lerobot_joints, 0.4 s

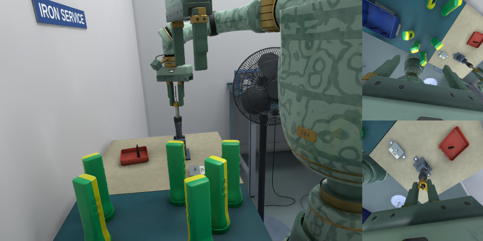R joints 95 81 -99 127 114 -99 27, 352 -359 198, 1 0 -100, 76 -65 1, 22. L joints 121 8 -98 92 147 -103 113, 411 -25 359, 0 0 -100, 0 -100 0, 110. Torso joints 371. Base. Camera 564 434 400, -26 -92 -31, -95 29 -7
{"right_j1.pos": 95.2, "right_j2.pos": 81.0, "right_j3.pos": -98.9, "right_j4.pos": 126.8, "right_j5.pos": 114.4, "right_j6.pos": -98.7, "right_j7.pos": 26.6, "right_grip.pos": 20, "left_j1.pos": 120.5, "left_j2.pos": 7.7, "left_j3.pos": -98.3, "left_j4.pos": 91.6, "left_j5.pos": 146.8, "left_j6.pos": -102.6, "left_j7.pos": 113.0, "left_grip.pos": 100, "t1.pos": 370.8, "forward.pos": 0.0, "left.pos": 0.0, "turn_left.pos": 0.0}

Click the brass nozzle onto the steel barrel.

{"right_j1.pos": 91.3, "right_j2.pos": 80.2, "right_j3.pos": -100.2, "right_j4.pos": 125.7, "right_j5.pos": 108.9, "right_j6.pos": -93.9, "right_j7.pos": 24.8, "right_grip.pos": 0, "left_j1.pos": 120.6, "left_j2.pos": 7.6, "left_j3.pos": -98.3, "left_j4.pos": 91.6, "left_j5.pos": 146.9, "left_j6.pos": -102.6, "left_j7.pos": 113.0, "left_grip.pos": 100, "t1.pos": 370.7, "forward.pos": 0.0, "left.pos": -0.1, "turn_left.pos": 0.0}
